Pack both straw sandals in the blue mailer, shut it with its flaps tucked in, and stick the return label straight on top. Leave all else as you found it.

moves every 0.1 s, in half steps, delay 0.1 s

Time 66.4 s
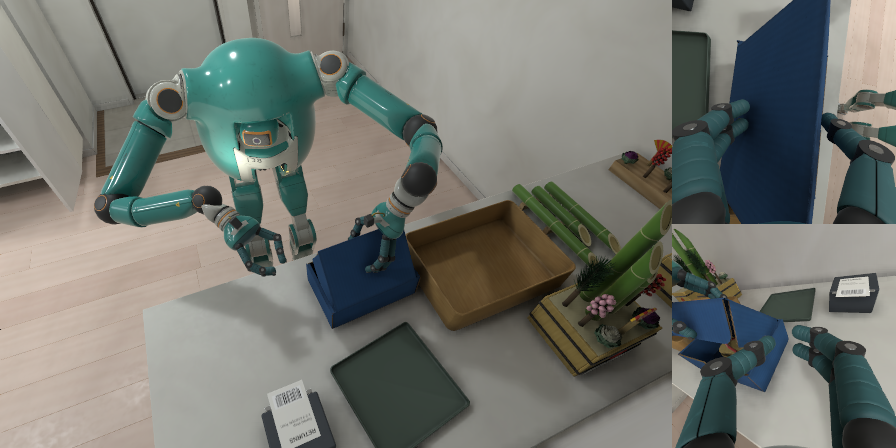C550 R461681376574529439433521429018t500482645i512517646m488517647e348686426 L513686388455587478453498588078t500549646i512457647m488451647e558656470

L499520514472500488500t500494500i500503500m500506500
L497518511472500488500i500502500m500507500
L497518511476500489500t500495500i500502500m500507500
L495516510481500491500t500495500i500502500m500507500
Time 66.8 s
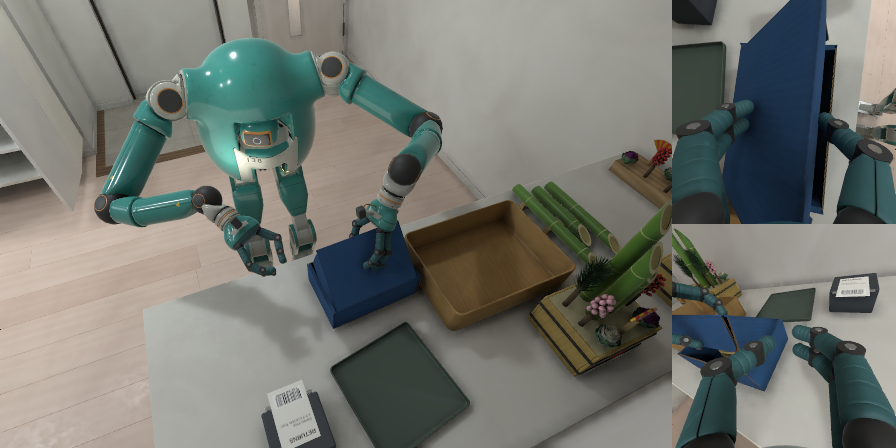C550 R461681376574529439433521429018t500482645i512517646m488517647e348686426 L513689390462585463453516587073t500546646i512459647m488453647e563659477

L495516510482500492500t500495500i500503500m500508500
L497514511485500492500t500495500i500503500
L495514513487500495500t500495500i500503500m500509500
L494516514490500495500
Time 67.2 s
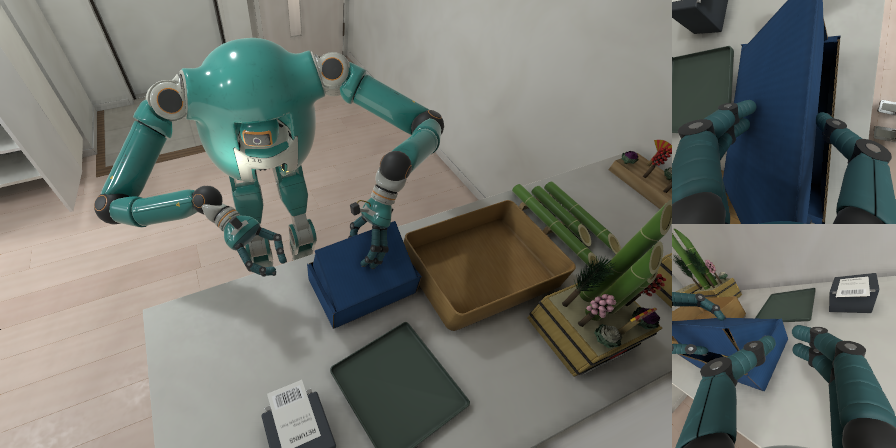C550 R461681376574529439433521429018t500482645i512517646m488517647e348686426 L512692392466582453455529584069t500544646i512462647m488453647e565661483

L494516514i500503500
L494514514500500500500i500502500m500507500
L494510514508500503500t500499500i500501500m500503500
L495508513514500506500t500501500i500499500m500500501
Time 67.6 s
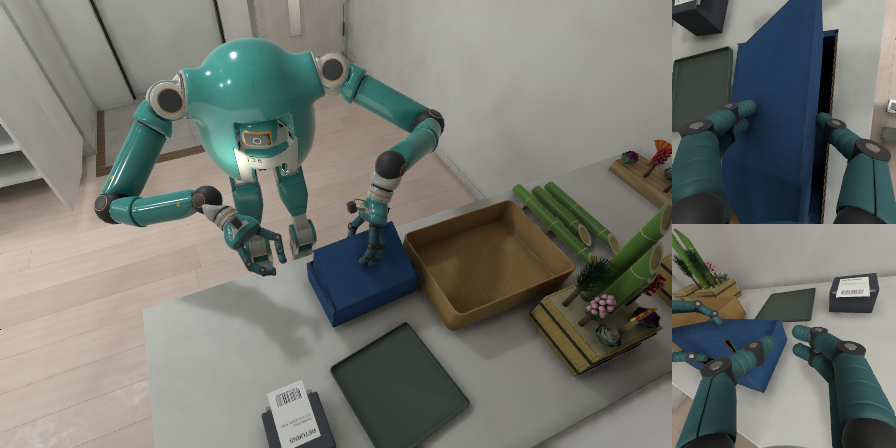C550 R461681376574529439433521429018t500482645i512517646m488517647e348686426 L511694395467581452455531583071t500544646i512461647m488451646e567662486

L495506513515500508500t500502500i500498500m500500501
L495506510515500508500m500502500
L497508508514500506500t500501500i500499500m500502500
L495514510514500506500t500506500i500492500m500499500
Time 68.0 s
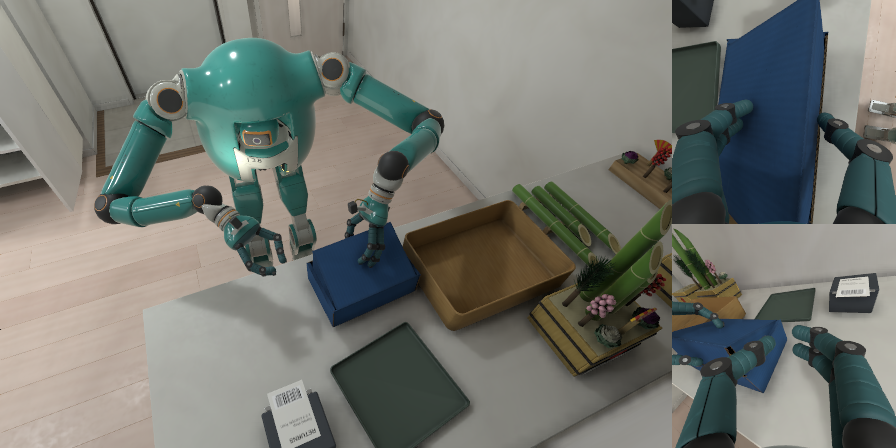C550 R461681376574529439433521429018t500482645i512517646m488517647e348686426 L510694396464584459454522586078t500546646i512458647m488445646e566662485

L497514508514500506500i500490500
L498516507513500505500t500504500m500502501
L500518503511500506500
L500520503510500505500i500499500m500504502
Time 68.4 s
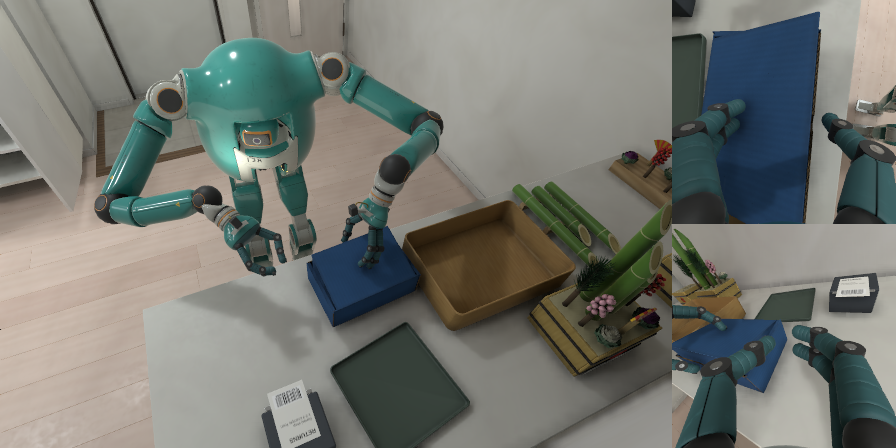C550 R461681376574529439433521429018t500482645i512517646m488517647e348686426 L509697398461585466453514587090t500552646i512449647m488442646e565663483

L500520503m500505502
L500518503504498502500m500505501
hold
Lm500506501
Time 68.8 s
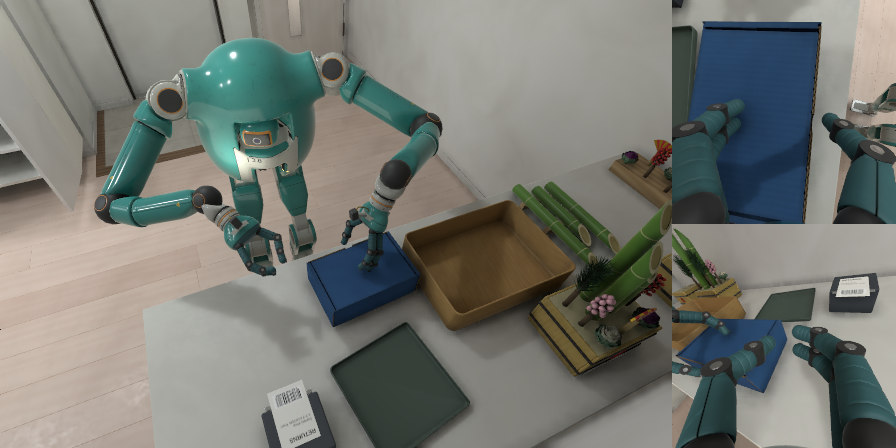C550 R461681376574529439433521429018t500482645i512517646m488517647e348686426 L509699398460586467453512587090t500552646i512449647m488442647e565664483

Lm500506501
hold
R500502497499500501500t500496500i500504500m500504499 L501502501m500507501
R498506480491496511500m500504499 L501482501
R497508462484490523500m500503500 L501460501t500498500i500503500m500507500
R496508455478488529500 L513444496504500504500t500490500i500511500m500509500
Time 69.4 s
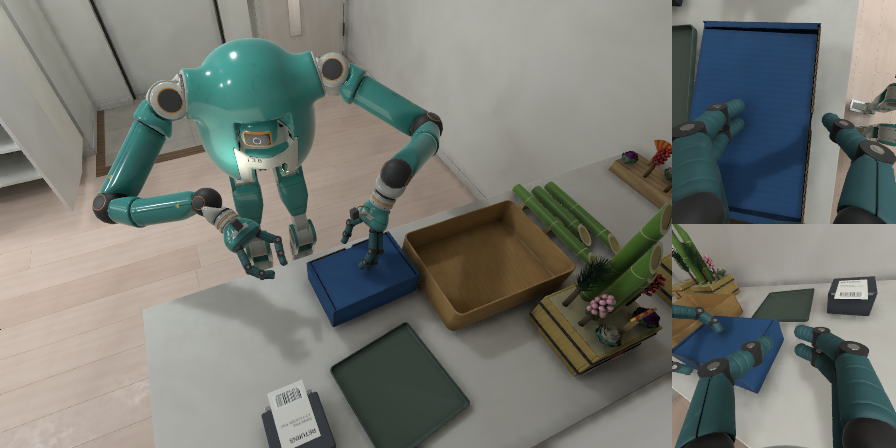C550 R461682372573532439434510426025t500478645i512520646m488520646e347682423 L509695398460586468453511587086t500552646i512449647m488448647e565662482

R496510455478488529500 L533444491507500505500i500511500m500510500
R497512456478488529500 L557454485508500506500t500492500i500511500m500511500
R496510455478488529500e501444472 L574464480510500507500t500495500i500512500m500511500
R497512456478486529500e504446475 L582468476510500507500t500496500i500512500m500512500
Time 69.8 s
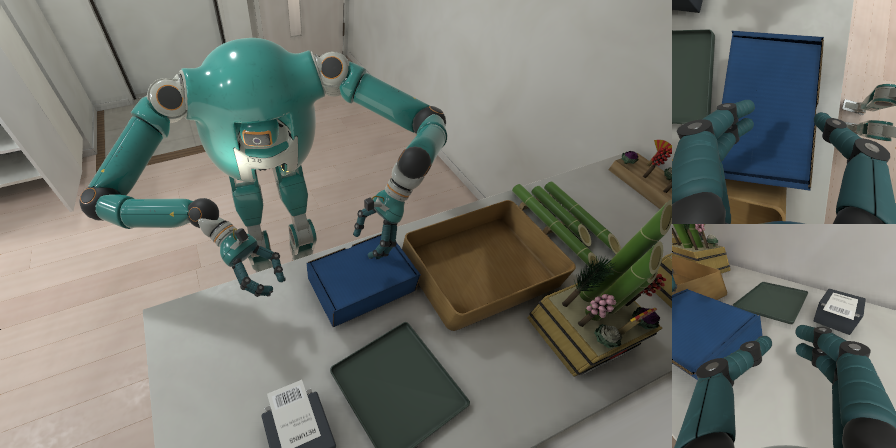C550 R460684363571536440440487421026t500478645i512521646m488521646e347674419 L518686396457586472452505588065t500542646i512461647m488459647e565657481

R497510456478488529500 L579466473510498507500t500493500i500512500m500512500
R496510457479488530500 L576462473511498506500t500488500i500513500m500513500
R496512457479488530500 L569464474511500506500t500488500i500513500m500513500
R496508457478488529500 L543474485507500505500t500487499i500513499m500513499
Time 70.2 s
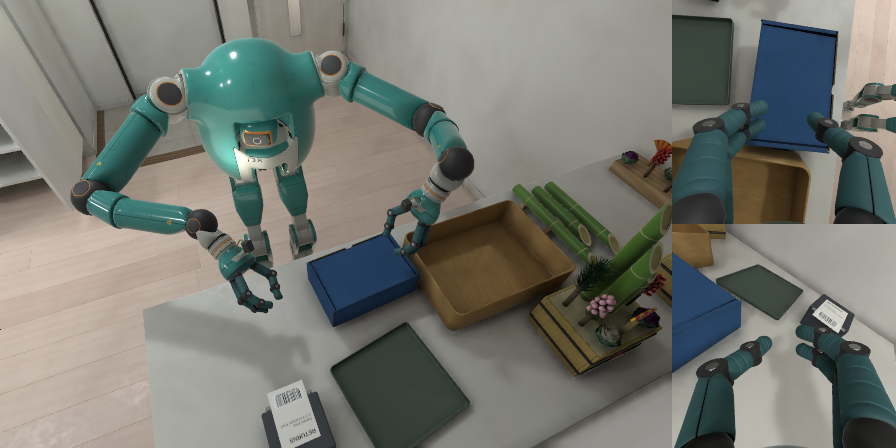C550 R459686352568542440455459421026t500478645i512521646m488521646e350662413 L537677390451585479452494588037t500530646i512478647m488475647e562649473

R497510459479488527500 L514492495t500487499i500506499m500514499
R496508460479488527500 Lt500487500i500506500m500506500
R497508459478488529500 Lt500489500i500504500m500505500
R499508460478488529500e520466484 Lt500497499i500505499m500504499
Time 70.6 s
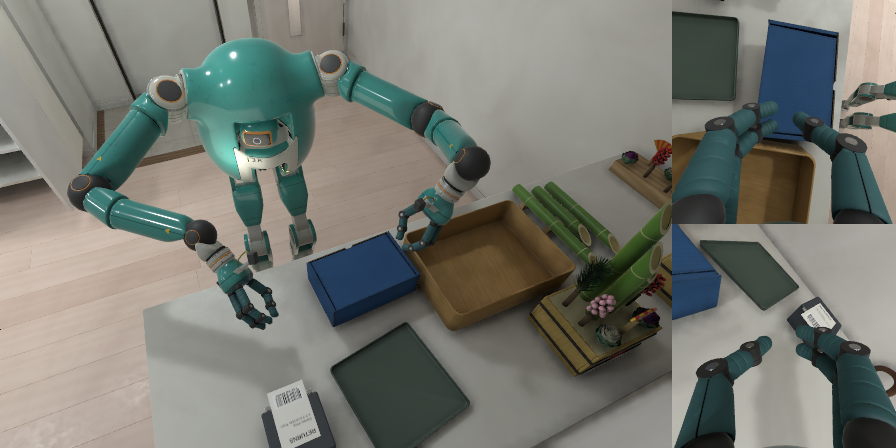C550 R458688343564546438472439426026t500478645i512521646m488521646e353656410 L538676389451585480452493588012t500515646i512487647m488486647e561648472

R500510462478488529500 L501502499t500489495i500512496m500513496
R497508462478488529500 Lt500496499i500503499m500503499
R499508463478488529500 Lt500491497i500505498m500505498
R500508465478488529500 Lt500504503i500495502m500495502
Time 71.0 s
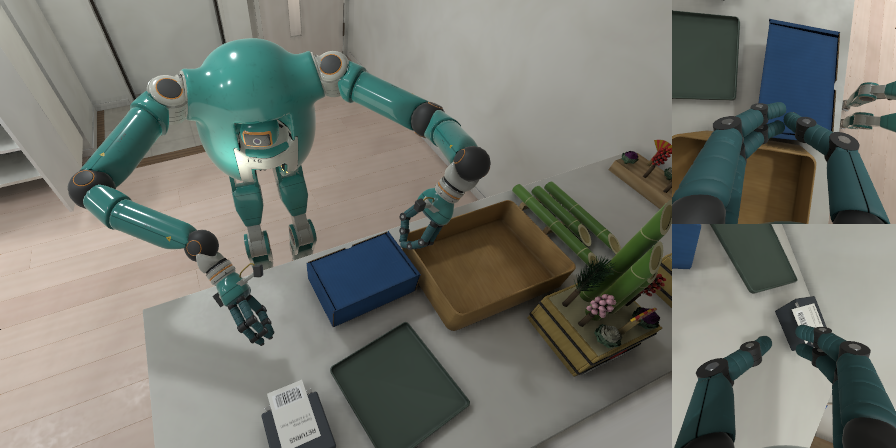C550 R458690335559549435493423436026t500478645i512521646m488521646e358650407 L539676389451585480452493587000t500508643i512494645m488493645e561648472

R500510467478488529500
R501508469478488529500
R504508472478488529500
R507508475478488529500
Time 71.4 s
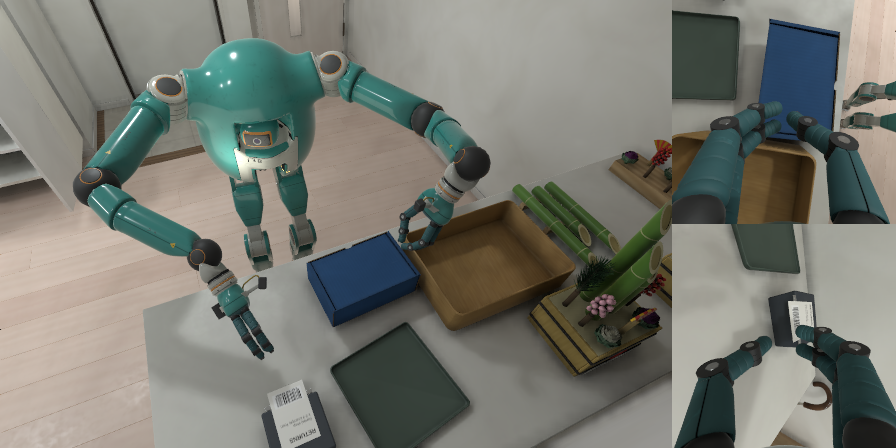C550 R458692329555550433513415448026t500478645i512521646m488521646e362648405 L539676389451585480452493587005t500512645i512490646m488490646e561648472

R508508479481488526500e529486493
R508506488488492517500e520488495
hold
hold
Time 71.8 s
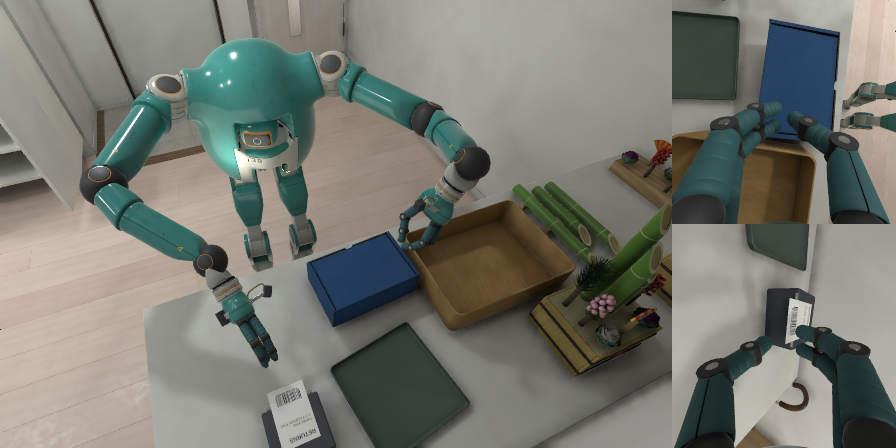C550 R460693325552550430530413460026t500478645i512521646m488521646e368645404 L539676389451585480452493587006t500512646i512489646m488489647e561648472

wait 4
R499500501
hold
hold
hold
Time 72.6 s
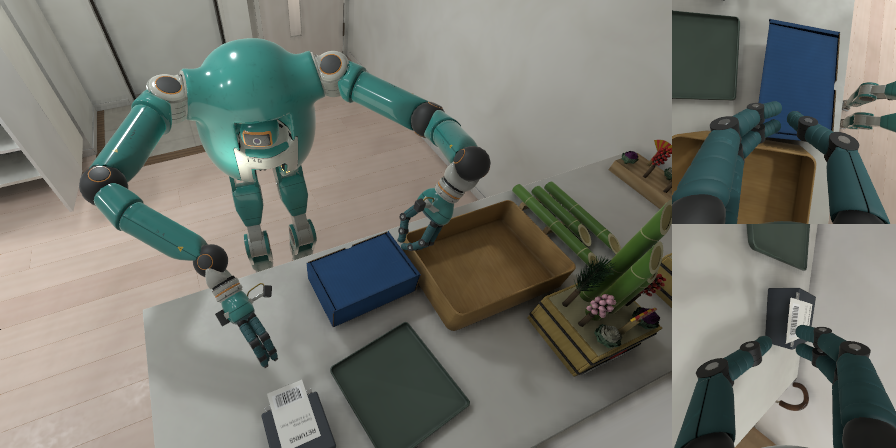C550 R459693325551550430530413460026t500478645i512521646m488521646e368645404 L539676389451585480452493587006t500512646i512489646m488489647e561648472

R509514486
R519526474
R525530468
R524524467
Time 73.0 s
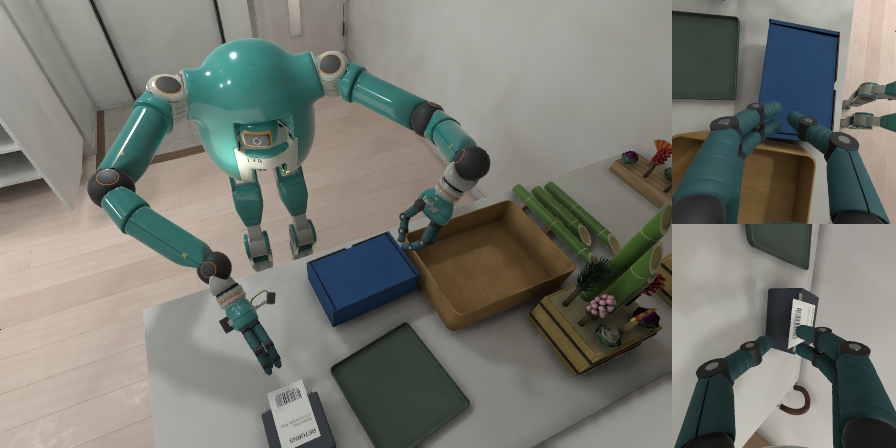C550 R463697321551550431530414459026t500478645i512521646m488521646e374648403 L539676389451585480452493587006t500512646i512489646m488489647e561648472

R524518467
R524510467t500503500i500496500m500496500
R524506467t500504500i500495500m500495500
R522502471m500495500
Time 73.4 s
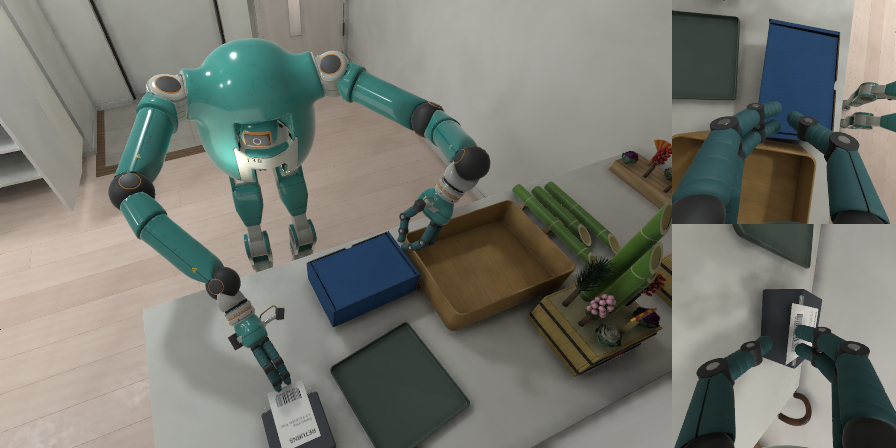C550 R468700314552550431530413460021t500480645i512518646m488518647e385649403 L539676389451585480452493587006t500512646i512489646m488489647e561648472

R513502482t500504500i500495500m500495500
R505498493t500504500i500495500m500495500
Rt500504500i500495500m500495500
Rt500504500i500495500m500495500
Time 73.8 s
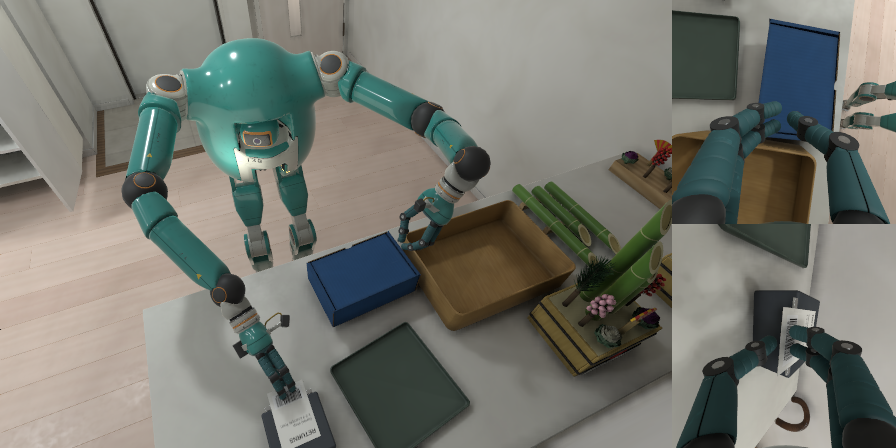C550 R469700311552550430529413460012t500484645i512513647m488513647e389649403 L539676389451585480452493587006t500512646i512489646m488489647e561648472

Rt500504500i500495500m500495500
Rt500504501i500495500m500495500
Rt500504501i500495500m500495500
Rt500504501i500500499m500500499
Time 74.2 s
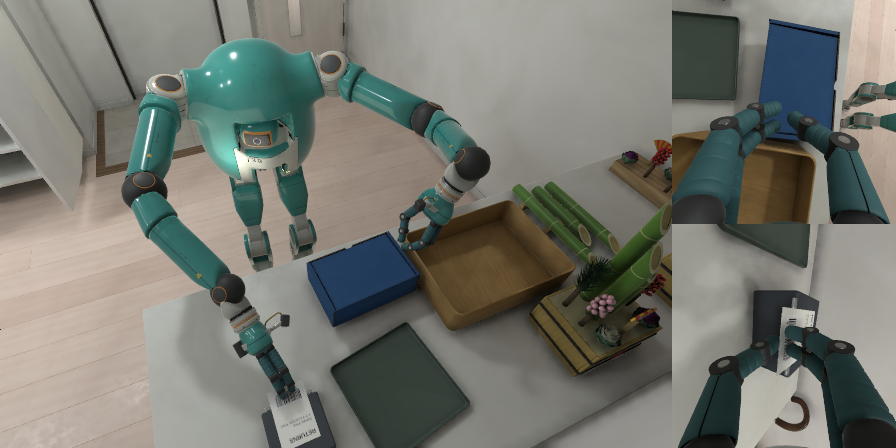C550 R469700311552550430529413460002t500489646i512508647m488508647e389649403 L539676389451585480452493587006t500512646i512489646m488489647e561648472

Rt500502499i500498499m500497499
Rt500505497i500494498m500494498
Rt500509495i500490496m500490496
Rt500510495i500490496m500490496
R499498501
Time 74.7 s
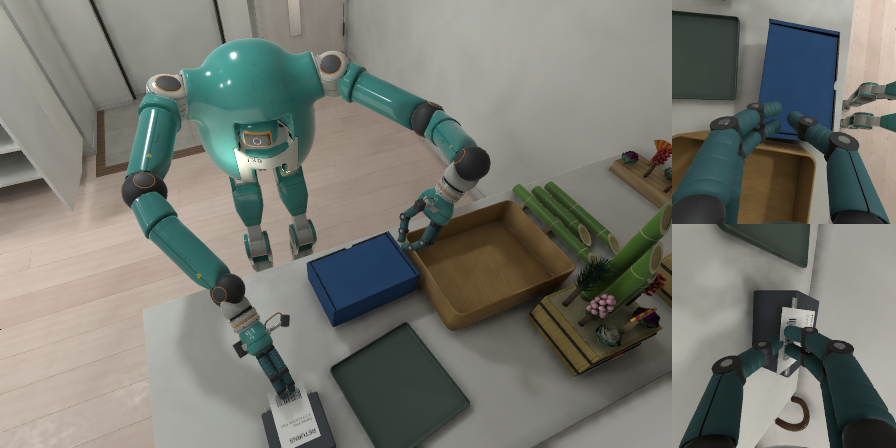C550 R469700311552550430529413460000t500491645i512508647m488508647e389649403 L539676389451585480452493587006t500512646i512489646m488489647e561648472

R497482503e493482498
R496462504e486468497
R493448510i500490496e477460496
R491440511500502500500
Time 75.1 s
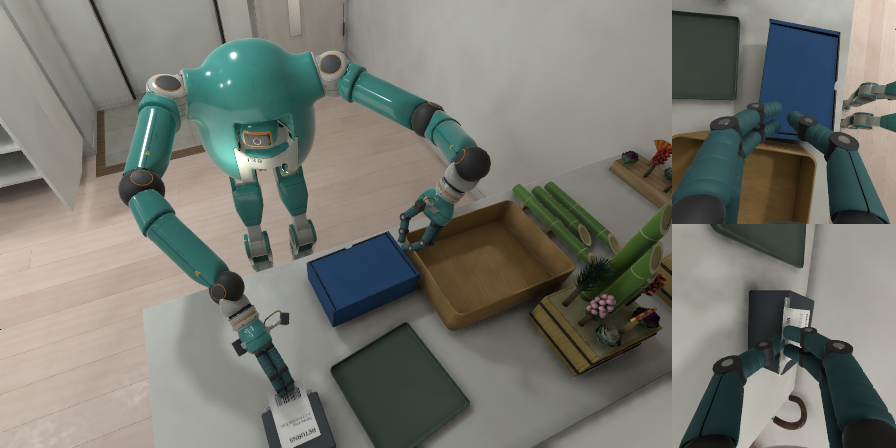C550 R469695312552550430529413460000t500493644i512506646m488505646e387644402 L539676389451585480452493587006t500512646i512489646m488489647e561648472

R490434515
R485428522
R479422525
R482422530e459446505
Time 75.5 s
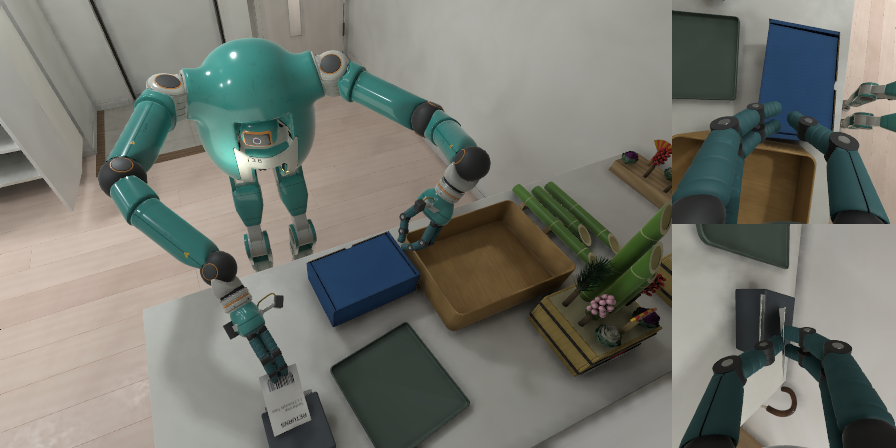C550 R466680316551550430529413460000t500493644i512506646m488505646e378634402 L539676389451585480452493587006t500512646i512489646m488489647e561648472

R501434543503498494500e470452506
R523452555506498492500e480472505
R544476568506498492500e496492501
R559494576505500493500e510504499
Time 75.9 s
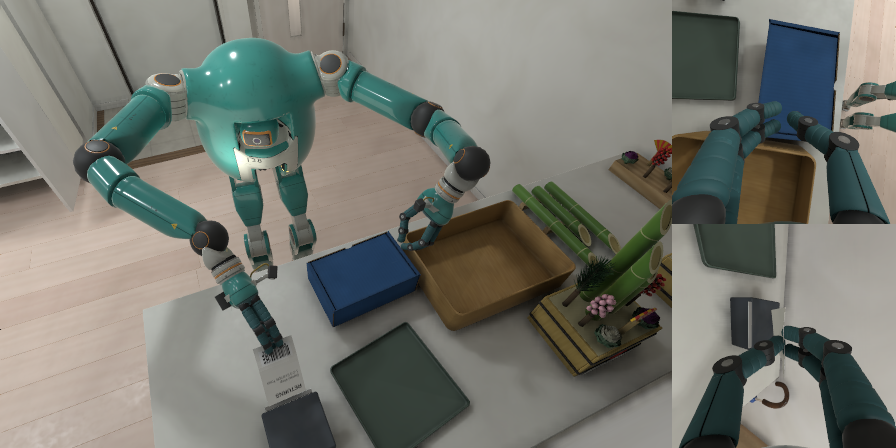C550 R468667326554549432526413458000t500493644i512506646m488505646e373628403 L538676389451585480452493587006t500512646i512489646m488489647e561648472

R565504579503500494500e524510497
R566510583e531514496
R565506582500498497500e534512496
R563510583e540512496
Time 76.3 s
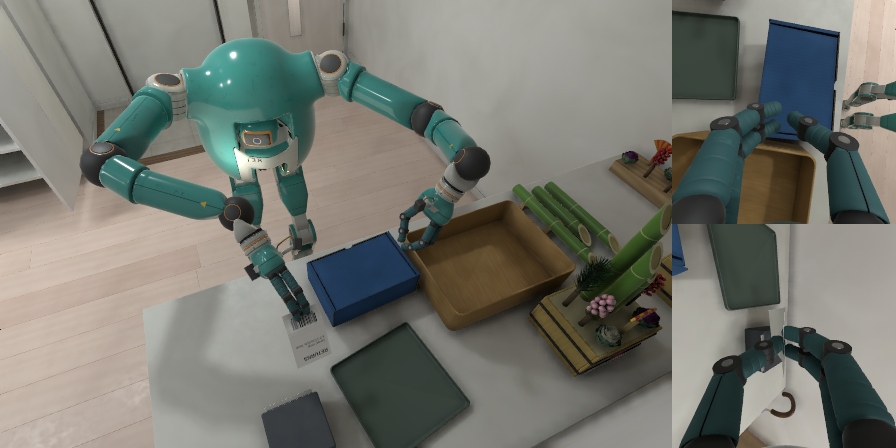C550 R482668344556549433523413456000t500493644i512506646m488505646e379630403 L539676389451585480452493587006t500512646i512489646m488489647e561648472

R562508582501500499500e545510499
R562506584503500497500e550510500
R560508586e554510502
R559512587e558512504
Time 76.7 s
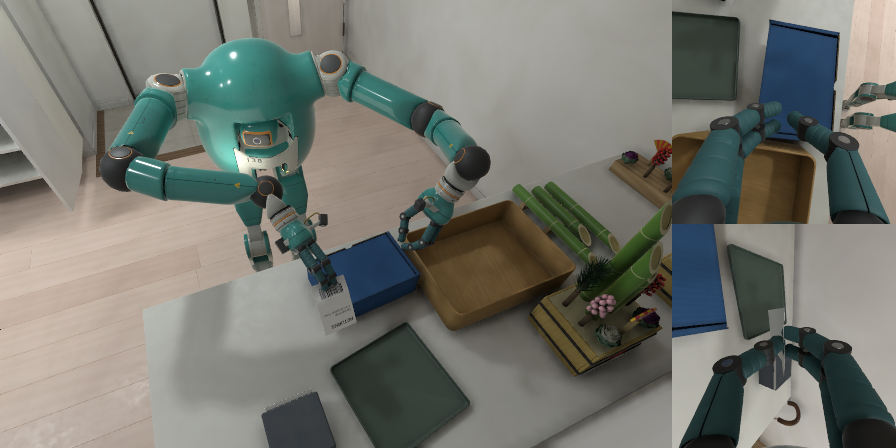C550 R495670361557549434522414455000t500493644i512506646m488505646e390633403 L539676389451585480452493587006t500512646i512489646m488489647e561648472

R560506586499500499500e565508508
R558506586500500497500e568508511
R556508587e569510515
R552508580e566510518
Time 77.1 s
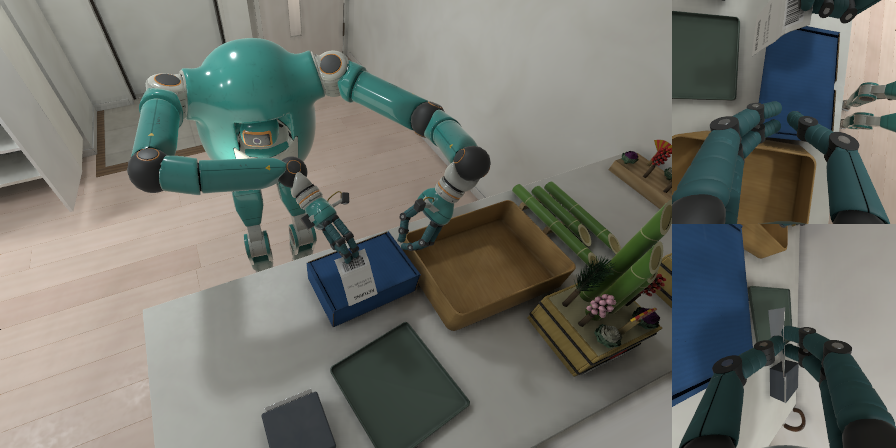C550 R508672380557549434521413455000t500493644i512506646m488505646e404635405 L539676389451585480452493587006t500512646i512489646m488489647e561648472

R533504551e545504513
hold
R500500500
hold
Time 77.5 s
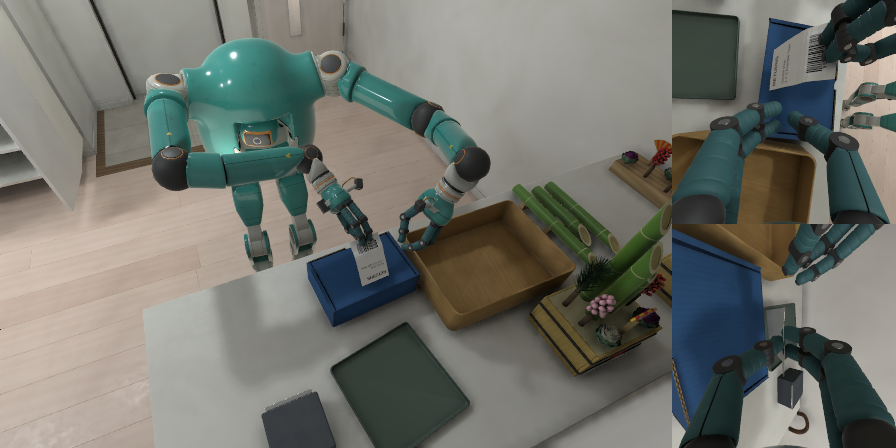C550 R514673389557549434521414455000t500493644i512506646m488505646e410635406 L539677389451585480452493587006t500512646i512489646m488489647e561648472

hold
hold
R499522501 L475512488
R498540504 L450522478
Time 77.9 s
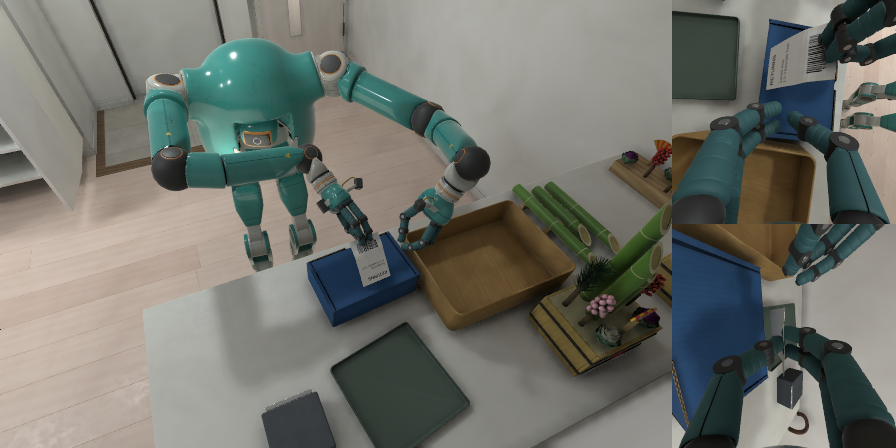C550 R514673389557549434521413455000t500493644i512506646m488505646e410636406 L538676389451585480452493587006t500512646i512489646m488489647e561648471

R495548513 L437528474
R491542519 L440526474
R489540526e501522501 L442526475
R489540526e503520503 L446524477
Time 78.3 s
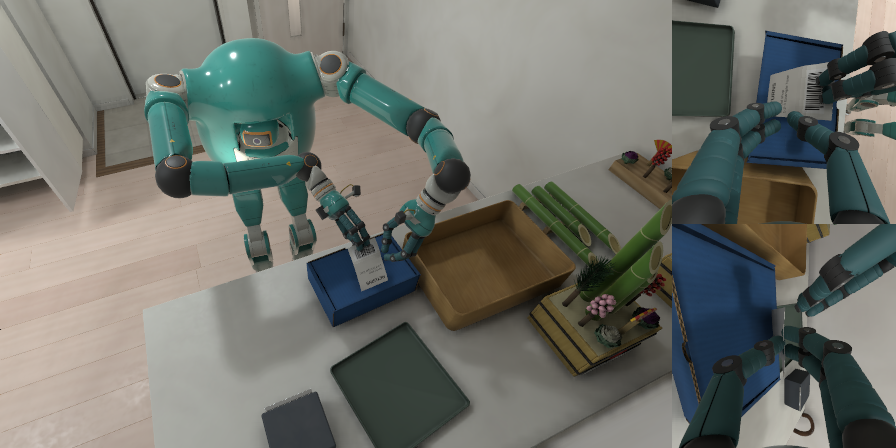C550 R512683392557549434521414455000t500493644i512506646m488505646e410642406 L525682383451585480452493587006t500512646i512489646m488489647e556652466

R489542524e503524503 L450524478
R491542519e501528501 L457522480
R494528511e501518501 L475514488
L493502495
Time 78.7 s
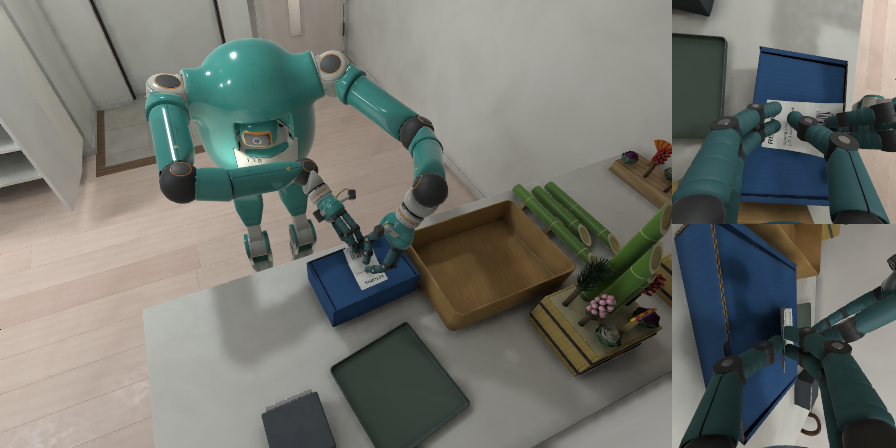C550 R511691396557549434521413455000t500493644i512506646m488505646e410646407 L516687379451585481452492587006t500512646i512489646m488489647e553654463

L500498500
hold
Rt500507497m500492496
hold
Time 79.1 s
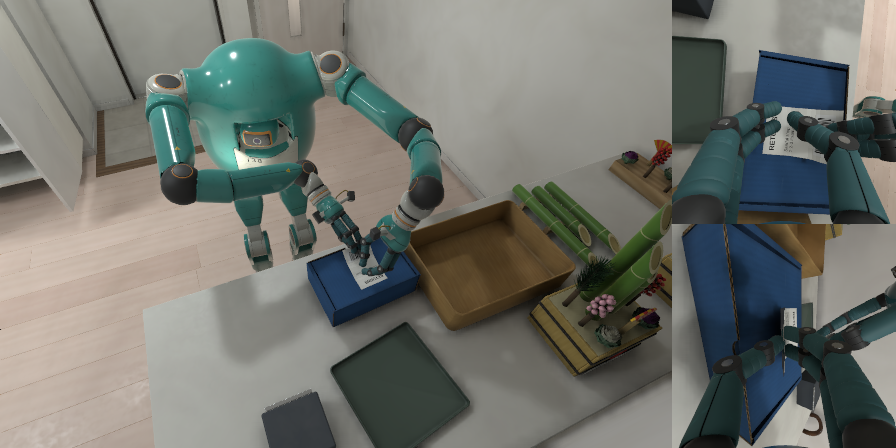C550 R510692396557549434521413455000t500493644i512506646m488505646e410647407 L515687379451585480452493587006t500512646i512489646m488489647e552654462

hold
hold
hold
R501498499
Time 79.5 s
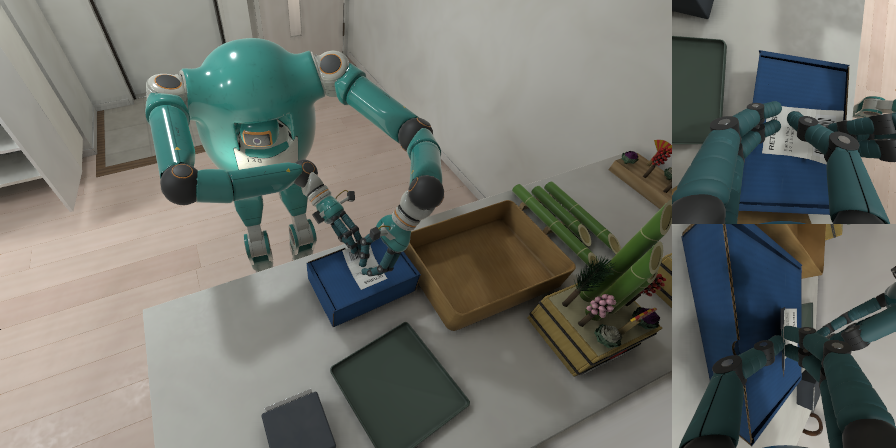C550 R510692396557549434521413455000t500493644i512506646m488505646e410647407 L515687379451585480452493587006t500512646i512489646m488489647e552654462

hold
hold
hold
L498516507
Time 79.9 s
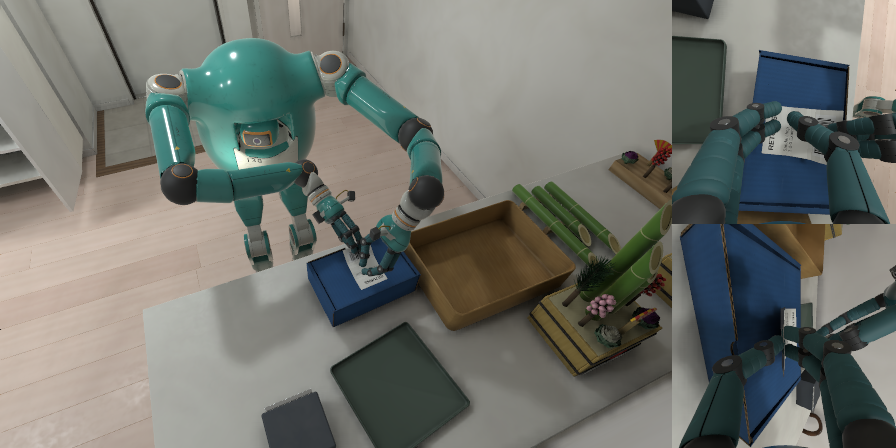C550 R511692396557549434521413455000t500493644i512506646m488505646e410647407 L515687379451585480452493587006t500512646i512489646m488489647e552654462

L497532514
L498538518
L498534515
L500528508
